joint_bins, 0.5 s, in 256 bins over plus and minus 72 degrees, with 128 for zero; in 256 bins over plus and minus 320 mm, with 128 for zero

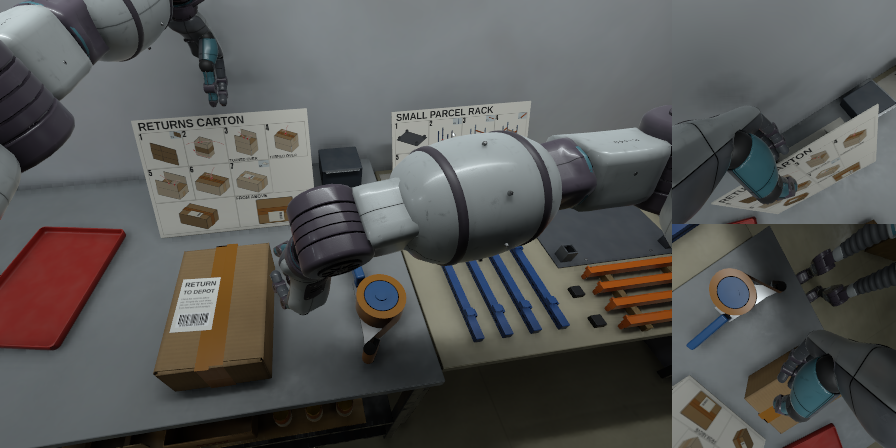R joints 97 38 -96 135 53 -72 -99, 522 37 266, 76 43 -49, -52 -5 -85, 22, tips 21 37 153, 30 79 155, 6 79 155. L joints 107 14 -77 33 77 -89 19, 938 170 372, -51 -2 -86, -86 0 51, 41, tips 22 -27 154, 30 -89 155, 6 -89 155. Torso joints 508. Base. Head -8 49. Camera 175 -11 755, 66 -9 -75, -13 -99 0

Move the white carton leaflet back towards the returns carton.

128 128 128 128 128 128 128 47 128 128 128 128 128 128 128 128 128 128 127 128 126 128 128 127 89 128 128 128 128 128 128 128 128 128 128 128 128 128 128 128
